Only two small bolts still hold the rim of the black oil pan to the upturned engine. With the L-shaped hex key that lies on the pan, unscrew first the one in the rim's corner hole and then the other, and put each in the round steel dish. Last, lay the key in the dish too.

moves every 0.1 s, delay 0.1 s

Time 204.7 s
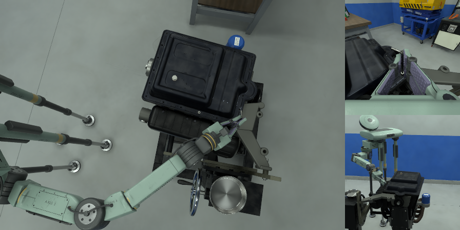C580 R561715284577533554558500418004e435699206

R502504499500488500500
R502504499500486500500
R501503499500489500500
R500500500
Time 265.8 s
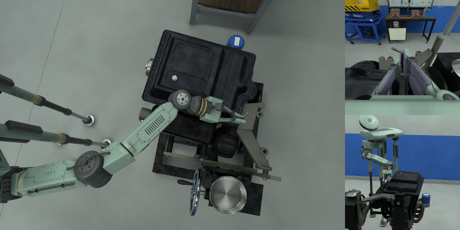C580 R560714285592531475473500404004e434689244

hold
hold
R500501500
R500504500
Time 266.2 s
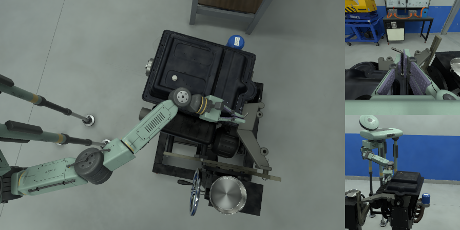C580 R560714286592530474473500404004e434689244

R501505500
R501504499
R500503500
R499504500500499501500
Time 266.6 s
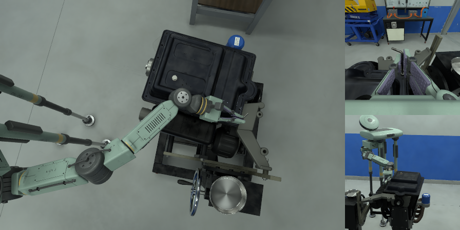C580 R560715285592530474473500404004e434689244

R500504500500499501500
hold
R500504500
hold
R500504500500499501500
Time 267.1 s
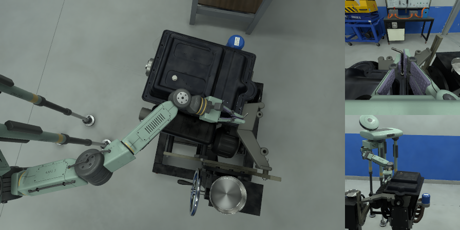C580 R560715285592530475474500403004e435689243

R500504500500495501500
R500504499500489501500
R500504498500481501500
R500504498500475501500
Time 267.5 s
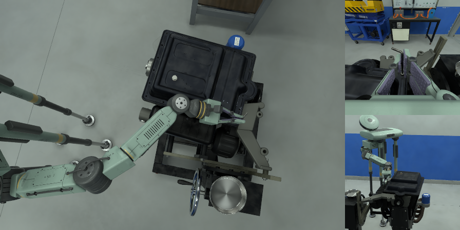C580 R560715285595530490489500401004e435685233

R500504498500471501500
R500504498499469501500
R500504498499472501500
R500504499499478501500
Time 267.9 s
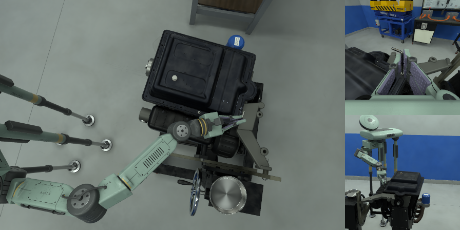C580 R560715284591530529530500405004e433682214

R500506500500481501500
R500508501500483501500
R500505500500487500500
R501502500499489500500e496486524
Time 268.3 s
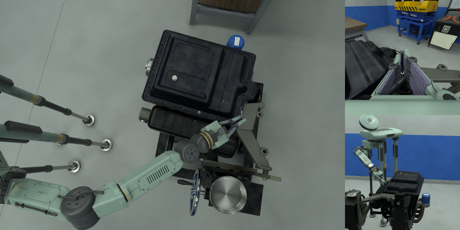C580 R560715284581529550553500415004e430675218

R501502500499489501500e501501510
R501502500499490501500
R501502499500489500500
R501502500500487500500
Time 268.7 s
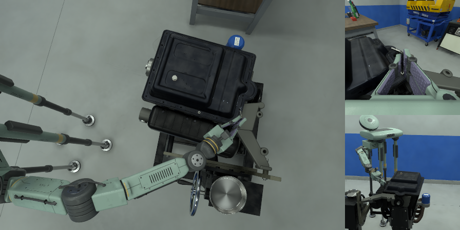C580 R561715283572530563566500425004e432677222

R500501499499489500500
R500497500499494500500
R500493500500506500500
R500493501501521500500
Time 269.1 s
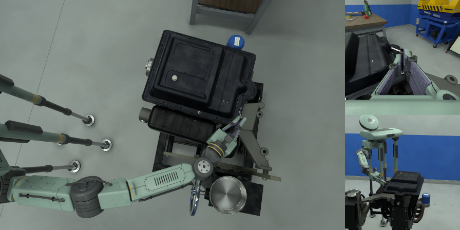C580 R561715283567531567571500429004e433680222

R498496502500531500500
R497500503499533501500e496494488
R498501503499533501500e502506502
R500500502500533500500
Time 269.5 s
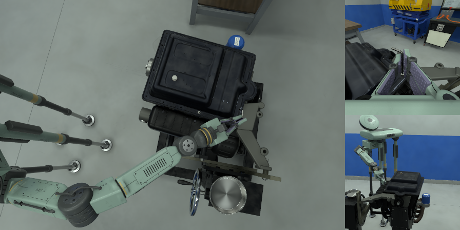C580 R560714284590531530531500405004e431675219

R500498503500535499500e509515541
R501498504500540499500e510531558
R500501502500534500500e508534560
R499504501500521500500
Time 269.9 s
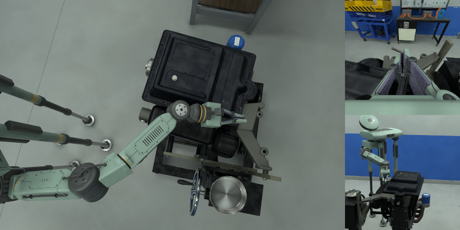C580 R560714285593531482481500402004e434685239

R500501499499510499500
R500500500
R500501501500501500500
R500500500
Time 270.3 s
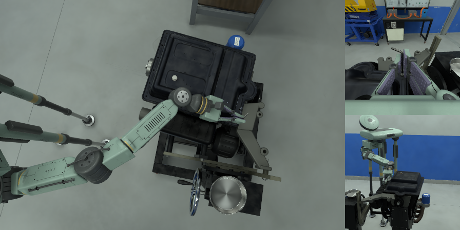C580 R560714286591530474472500404004e434688245

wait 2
R501501500
R501502500
R500503500
R500503500
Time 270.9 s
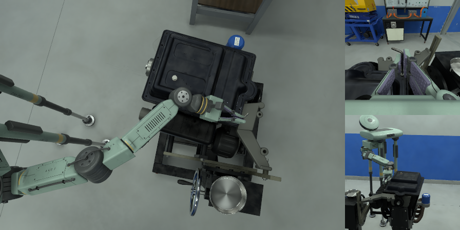C580 R561714286591531474472500404004e434689245

R500502500
R500502500
R500502500
R500503500
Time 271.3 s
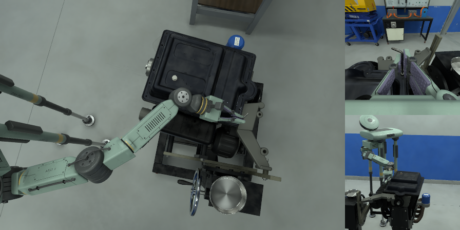C580 R560715286592530474472500404004e434689245

R500504500
R500500500
hold
hold
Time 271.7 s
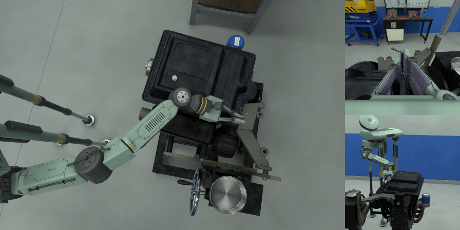C580 R560715286592530474472500404004e434689245

hold
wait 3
R499500500
hold
hold
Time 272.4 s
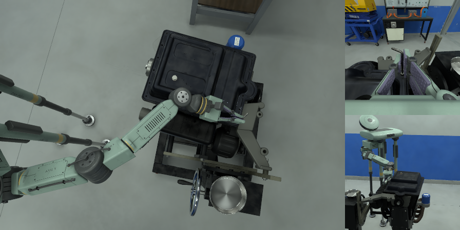C580 R560715286592531474472500404004e434689245

R500500500
R500501500
hold
R500502500
R500502500
R500503500
R500502500
hold
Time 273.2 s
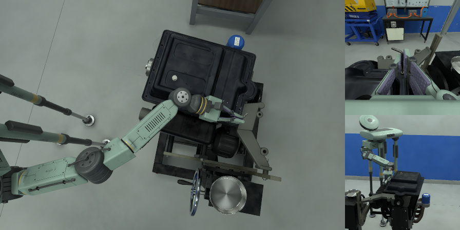C580 R560716286592530474472500404004e434689245

R500502500
R500503500
R500500500
hold
hold
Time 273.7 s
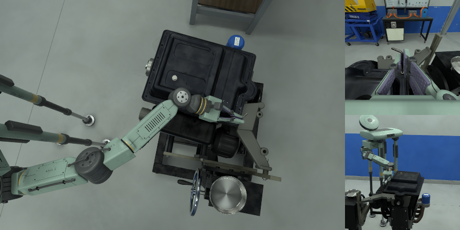C580 R560716286592530474472500404004e434689245

hold
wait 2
R500500500500494501500
R501500499500486501500
R501499498501479500500
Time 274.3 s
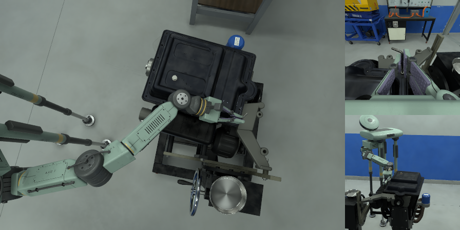C580 R560716285593531482482500402004e435686238

R501500498501475500500
R501500499500471500500e498497445
R500500499500470500500
R500500500500474500500
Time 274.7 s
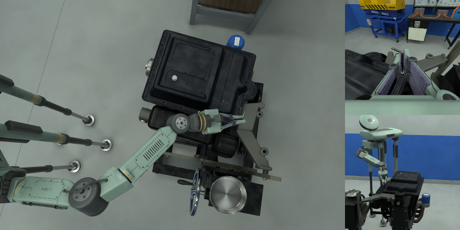C580 R560716284593531521521501402004e433684216

R500500501499480500500e496492488
R499502502499483500500e495483502
R500503502500484500500
R500502501500486500500
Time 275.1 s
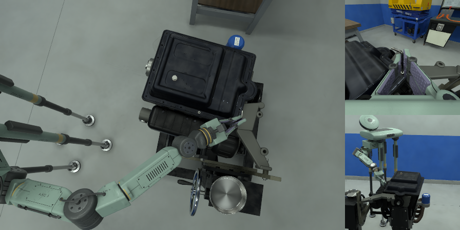C580 R560716284584531545548500412004e431677216

R501499501500488500500e496486524
R501499501500489500500e502504506
R501499500501488500500e506514499
R501499501501487500500
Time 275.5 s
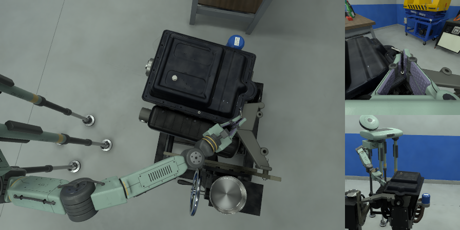C580 R561716284574531560563500422004e431676221

R501499501500487500500
R500499501500490500500
hold
hold
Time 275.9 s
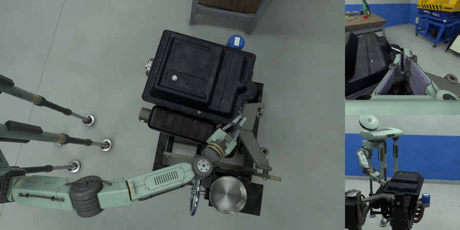C580 R561716284565531569573500432004e434682223

hold
R500499500501499500500
R500498500e500504496
R500496500
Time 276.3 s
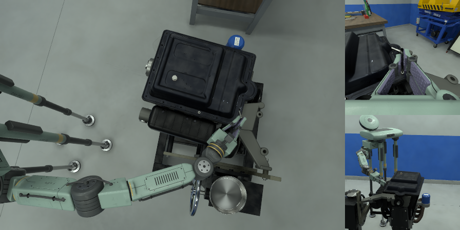C580 R561716283564531570574500432004e434683222

R500493500501503500500
R500493501500514500500
R500497501500525500500
R498499502499532500500
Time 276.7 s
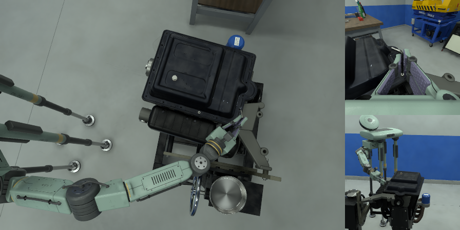C580 R561713284576530557560501420004e431676220

R498501501499535501500e496491503
R498501502499537501500e500498522
R499500503499538500500
R500498504500539499500e511526550
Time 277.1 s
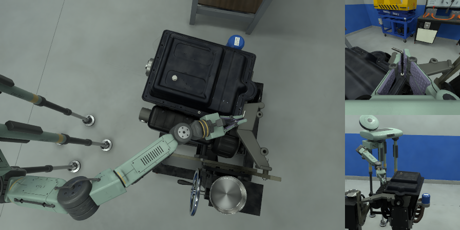C580 R560713285594531511511500401004e430674228

R500500503500536499500e512541552
R500503500500525500500
R499503500499514500500
hold
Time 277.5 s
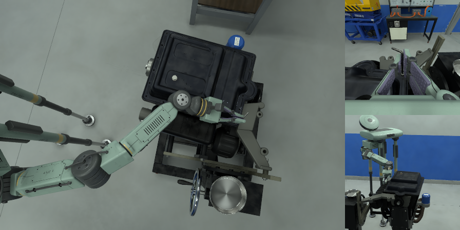C580 R560713285592531475474500403004e434686244

hold
hold
hold
R500501501
R500503501
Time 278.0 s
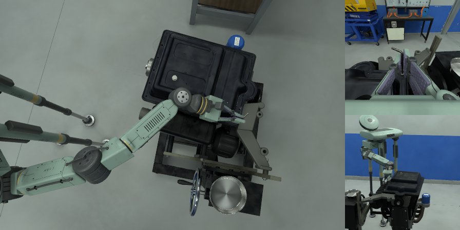C580 R560714286592531474473500404004e434687245

R500504500501501500500
R500504500
R500504500500499500500
R500504500
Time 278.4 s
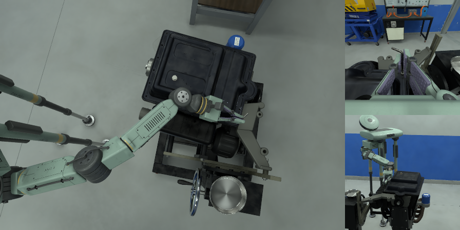C580 R560715286592531474473500404004e434687245

hold
hold
R500500500500494500500e502496483
R500500499500488501500e504494467
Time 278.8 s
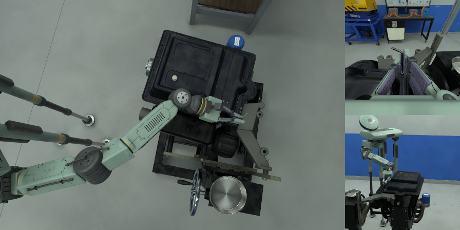C580 R560716286592531477476500403004e434687242

R501500498501480501500
R501499498500475500500
R500499498500471500500
R501500499500471500500
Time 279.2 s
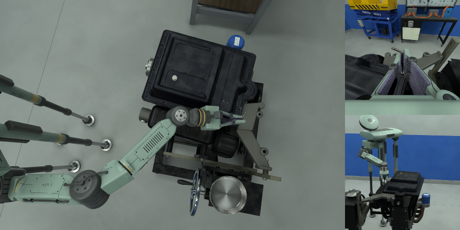C580 R560716285594532510510500401004e434682222

R500500499500476500500e498503468
R500500500500484500500
R500500500500487500500e499501489
R499501501499488500500
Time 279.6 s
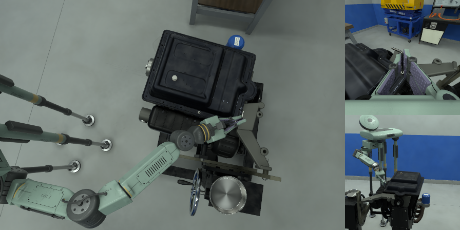C580 R560716284588532536538501407004e433683212

R499502501500488500500
R502500501501489499500e493474525
R502499500501489499500e493473533
R501498500499489501500e497489521
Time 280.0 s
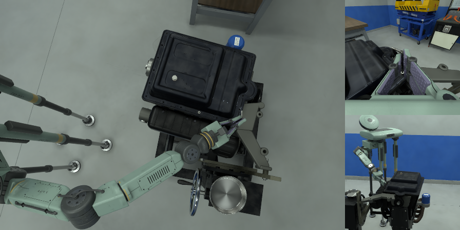C580 R561716284580530551554501416004e430674220

R501498500499489501500
R501499499500489500500
R500499500500488500500
R500499500500487500500
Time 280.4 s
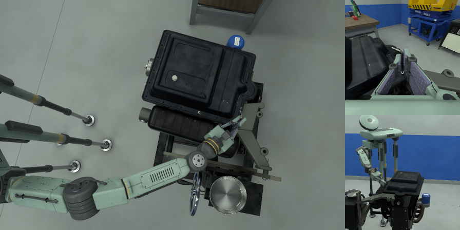C580 R561716284570532564567500426004e432678222

R500496499500491500500
R500493500501498500500
R500492501501512499500
R500496501500525499500
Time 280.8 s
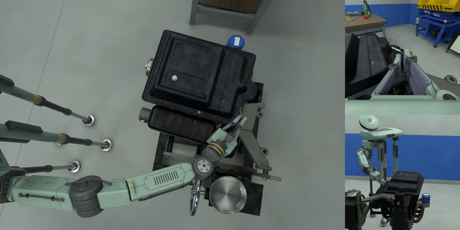C580 R561714284569530565568501427004e432679222

R499499501499532500500
R498501502499535501500e496491501
R498501502500537501500
R499499503500539500500
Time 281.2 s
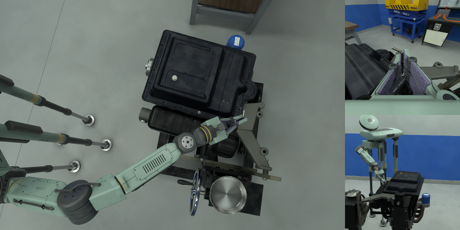C580 R561713285592531525526501403004e430673222

R500499504500542500500e509527554
R499500503499538500500e510540557
R498504500499526501500
R498502499500513500500
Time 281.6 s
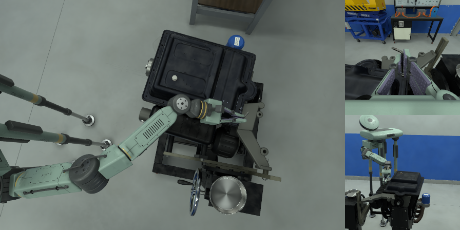C580 R560713286592532478477500403004e433685243

R499500499500505499500e501509508
hold
hold
hold
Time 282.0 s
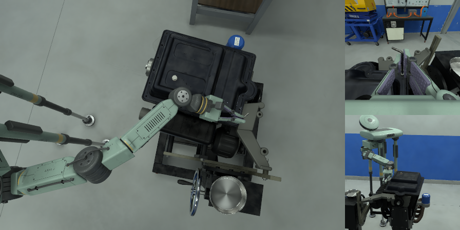C580 R560713286591531474472500404004e434688245

R500500500
hold
R500501500
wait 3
R500502501
R500504501
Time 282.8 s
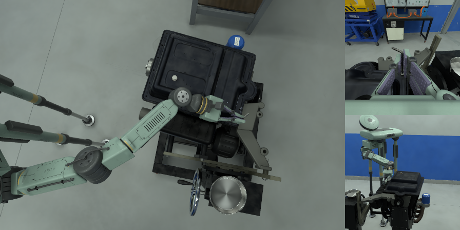C580 R560714286591531474472500404004e434688245

R501504500
R500503500500499500500
R500503500
R500504500500498500500
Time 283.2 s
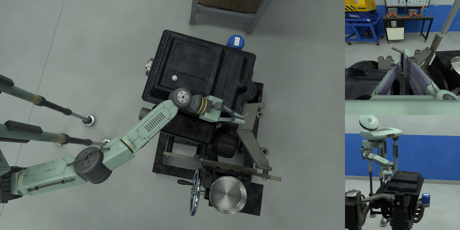C580 R560715286592531474473500404004e434688245

hold
hold
R500501500500495500500
R500501499500489500500
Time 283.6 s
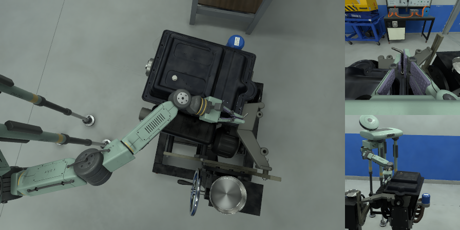C580 R560716286592531478477500403004e434687242

R501500498500481501500e502491455
R501500498500474501500
R501500498500471500500
R501500498500471500500
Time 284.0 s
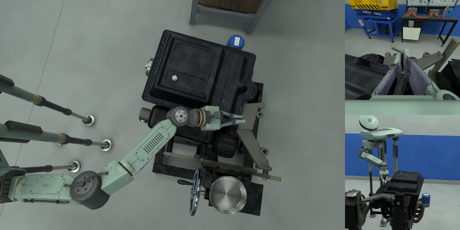C580 R560716285594531510511501401004e434683221

R501500499500475500500e494492473
R500501499500480500500
R500502501499483500500
R500503501499485500500
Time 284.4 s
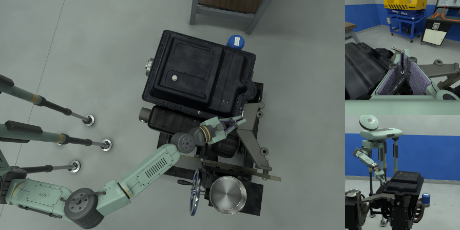C580 R560716284586531540542501409004e432680214

R501501500500486500500e493475531
R501499500500486500500e498491521
R502499500499486500500e504508506
R501499499500486500500
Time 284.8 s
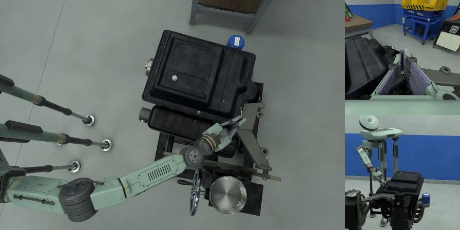C580 R561716284575531558561500421004e431675222

R501499500500486500500
R501498500500488499500
R500496500500494499500
R501493500501503499500
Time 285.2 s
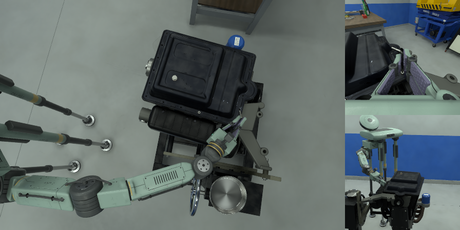C580 R561716284565532569573500432004e434682223

R500491501501517500500
R499495502500528500500
R498500502499534500500e492482493
R498502501499536501500
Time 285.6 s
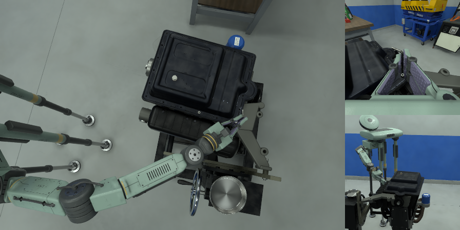C580 R561714284584531543546500411004e430673220

R499500502500537500500
R499499504500539500500e507516542
R500499505500542500500e512538557
R499502502499534500500e509540553
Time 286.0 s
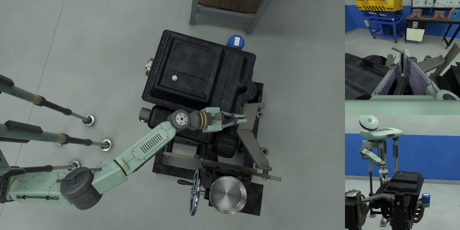C580 R561712286595531492491501400004e433680235

R498504500499520500500
R499502499500509500500
R499501500500503500500
hold
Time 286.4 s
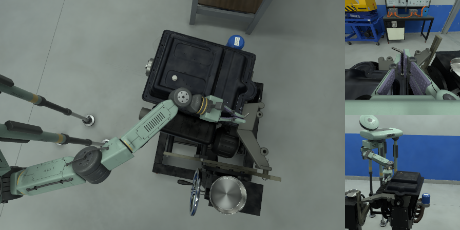C580 R560714286591532474473500404004e434687246

hold
R500501500
R501503500
R501504500
R500504500
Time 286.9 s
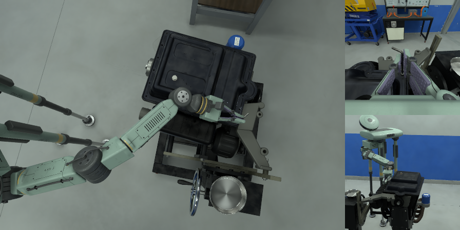C580 R560715286591531474473500404004e434687246

R499504500500499500500
R500504500500498500500
R500503500
hold
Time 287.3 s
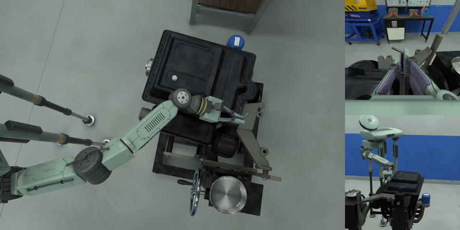C580 R560716286592531476474500403004e434687244

hold
R500500500500495500500e502499484
R500500499500489500500e504497468
R501499498500481500500
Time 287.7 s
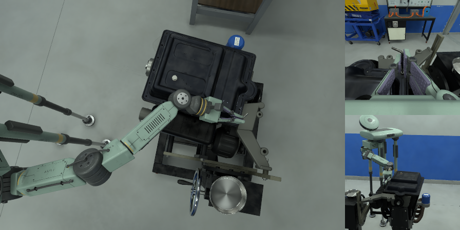C580 R560716285593531480479500402004e435687238

R501499498500474500500
R501499498500471500500
R501499498500470500500e494490458
R501500499500474500500
